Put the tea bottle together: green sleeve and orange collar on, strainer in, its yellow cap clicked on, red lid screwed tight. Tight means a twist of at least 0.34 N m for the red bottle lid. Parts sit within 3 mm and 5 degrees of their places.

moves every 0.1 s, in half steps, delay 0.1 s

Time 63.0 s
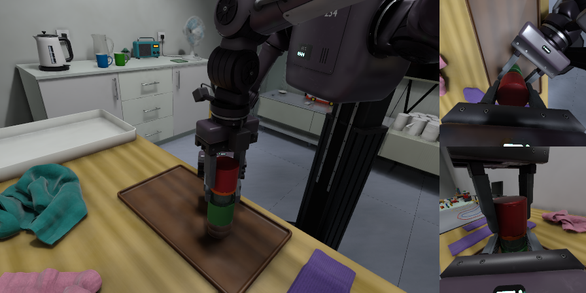C527 R509580347504514401400500496049e531566488 L509572351500600500584500554054e566473313

L502498503500542500500e495486507
L502498503500544500500
L502498503500544500500
L502498503500542500500
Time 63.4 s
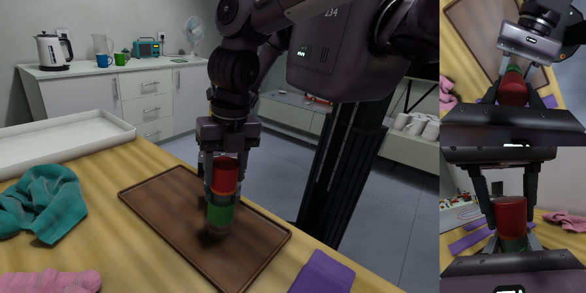C527 R509580347504514401400500496049e531566488 L509572351500600500597500524054e565471314

L502498503501542502500
L502498503501544502500
L502498503500544500500
L502498503500544500500
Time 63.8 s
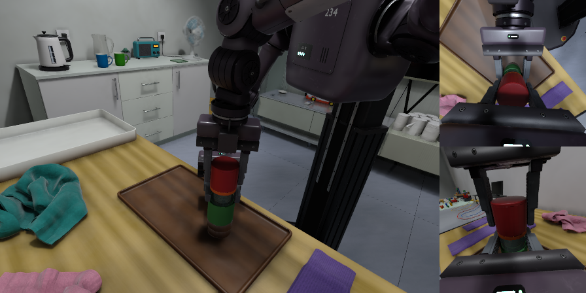C527 R509580347504514401400500496049e531566488 L509572351500600500600500492054e565470315

L500498504500544500500
L502498503500544500500
R501498502500500500500 L501498502500500500500
hold
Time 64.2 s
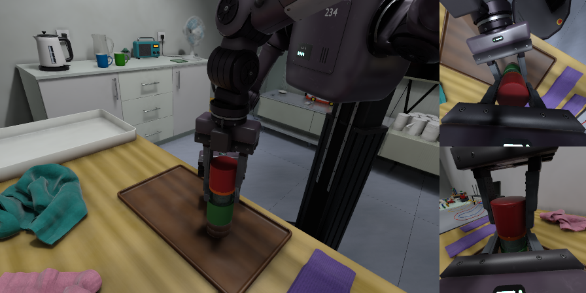C527 R509580347501514401400500499049e532566488 L509572352500600500594500466054e565469316

L498498501
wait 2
R501498502500504500526 L501498502500494500516
hold
L501498502
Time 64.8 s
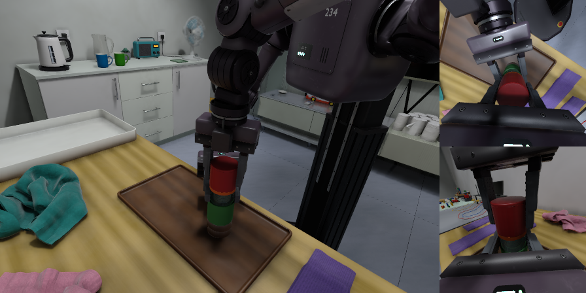C527 R509580347505514401400500495049e531566488 L509572351500600500596500471054e565469316

hold
hold
hold
hold
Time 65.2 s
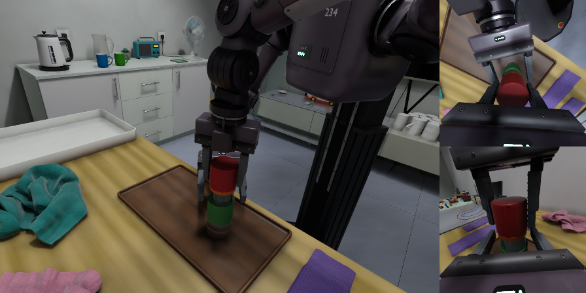C527 R509580347503514401400500497075e531566488 L509572351500600500596500473065e565469316

hold
hold
R501496513 L501488502500496500500
R500494530 L501472502500488500500
R500494550 L502454503498480501500
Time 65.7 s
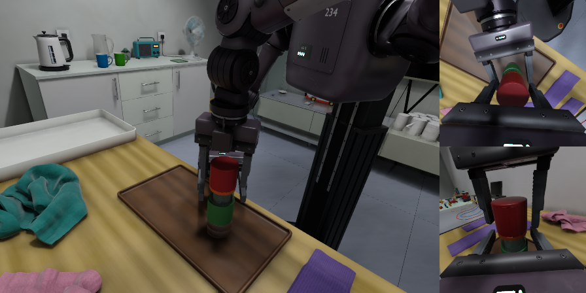C527 R509579348503514401400500497075e531566489 L509571351500600500597500474070e565469316

R500490569 L504442503498474501500
R498488579 L502436503500472500500
R500486578498500501500 L502436503500472500500
R499488564 L501444502500474500500
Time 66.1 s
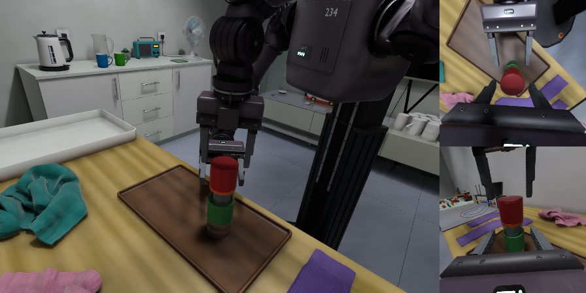C527 R509578361503514401400500497075e533564501 L509559352500600500600500492070e569465315

R500494546 L501458502500480500500
R500496525 L500474500500488500500
R500498509
R501498502
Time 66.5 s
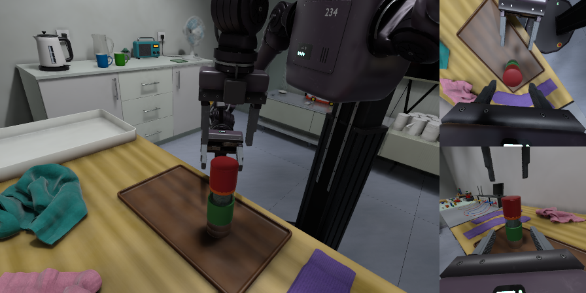C527 R509576372502514401400500497075e534560511 L509550352500600500600500507070e571462316

hold
hold
L504498503
hold
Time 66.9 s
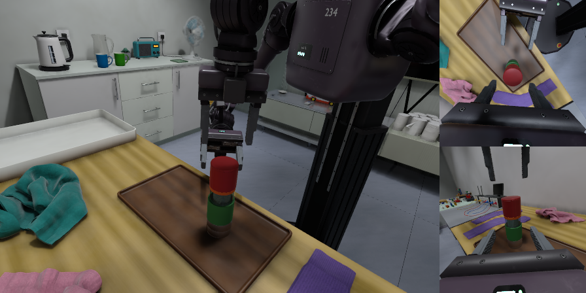C527 R509576372503514401400500497075e534560511 L509550352500600500600500507070e571462316

hold
hold
hold
hold
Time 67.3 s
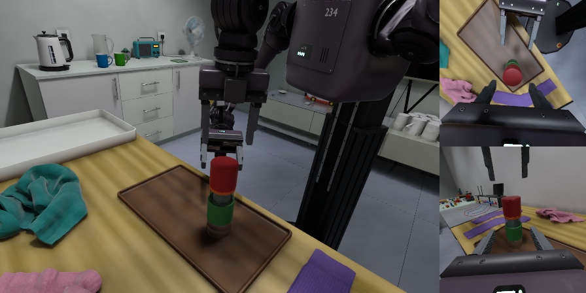C527 R509576372503514401400500497075e534560511 L509550352500600500600500507070e571462316

hold
hold
hold
hold
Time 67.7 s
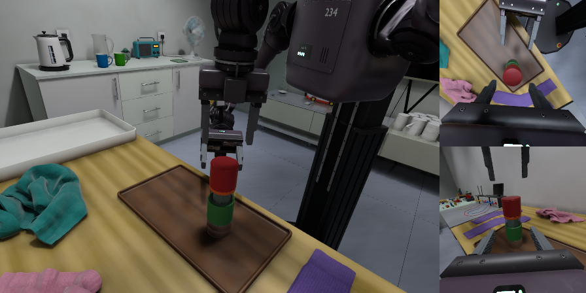C527 R509576372503514401400500497075e534560511 L509550352500600500600500507070e571462316

done
